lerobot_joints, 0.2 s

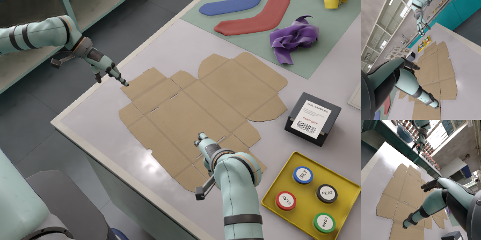R joints 39 71 -27 118 115 -64 -6, 448 -190 142, 8 19 -98, 40 89 21, 81, tips 13 -10 103, 18 89 104, 3 89 105. L joints 40 71 -27 117 115 -64 -6, 448 189 143, 8 -19 -98, -40 89 -21, 60, tips 13 11 103, 13 -89 104, 5 -36 63. Torso joints 250. Base. Camera 140 -480 924, 37 44 -82, 71 -70 -6
{"right_j1.pos": 39.3, "right_j2.pos": 71.1, "right_j3.pos": -26.7, "right_j4.pos": 117.5, "right_j5.pos": 114.7, "right_j6.pos": -63.9, "right_j7.pos": -5.5, "right_grip.pos": 100, "right_thumb_x.pos": 12.7, "right_thumb_y.pos": -10.4, "right_thumb_z.pos": 103.3, "right_index_x.pos": 17.8, "right_index_y.pos": 89.1, "right_index_z.pos": 104.2, "right_middle_x.pos": 3.4, "right_middle_y.pos": 89.3, "right_middle_z.pos": 105.2, "left_j1.pos": 39.8, "left_j2.pos": 70.9, "left_j3.pos": -27.0, "left_j4.pos": 117.4, "left_j5.pos": 114.7, "left_j6.pos": -64.0, "left_j7.pos": -5.5, "left_grip.pos": 75, "left_thumb_x.pos": 12.7, "left_thumb_y.pos": 10.5, "left_thumb_z.pos": 103.2, "left_index_x.pos": 13.0, "left_index_y.pos": -88.8, "left_index_z.pos": 103.9, "left_middle_x.pos": 4.8, "left_middle_y.pos": -36.2, "left_middle_z.pos": 62.6, "t1.pos": 249.8, "forward.pos": 0.0, "left.pos": 0.0, "turn_left.pos": 0.0}

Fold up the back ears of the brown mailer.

{"right_j1.pos": 39.3, "right_j2.pos": 71.1, "right_j3.pos": -26.7, "right_j4.pos": 117.5, "right_j5.pos": 114.7, "right_j6.pos": -63.9, "right_j7.pos": -5.5, "right_grip.pos": 87, "right_thumb_x.pos": 12.6, "right_thumb_y.pos": -10.3, "right_thumb_z.pos": 103.3, "right_index_x.pos": 13.8, "right_index_y.pos": 89.1, "right_index_z.pos": 104.2, "right_middle_x.pos": 3.4, "right_middle_y.pos": 49.3, "right_middle_z.pos": 91.2, "left_j1.pos": 39.8, "left_j2.pos": 70.9, "left_j3.pos": -27.0, "left_j4.pos": 117.4, "left_j5.pos": 114.7, "left_j6.pos": -64.0, "left_j7.pos": -5.5, "left_grip.pos": 75, "left_thumb_x.pos": 12.7, "left_thumb_y.pos": 10.3, "left_thumb_z.pos": 103.3, "left_index_x.pos": 12.8, "left_index_y.pos": -89.0, "left_index_z.pos": 104.1, "left_middle_x.pos": 4.7, "left_middle_y.pos": -36.2, "left_middle_z.pos": 63.1, "t1.pos": 249.8, "forward.pos": 0.0, "left.pos": 0.1, "turn_left.pos": 0.0}
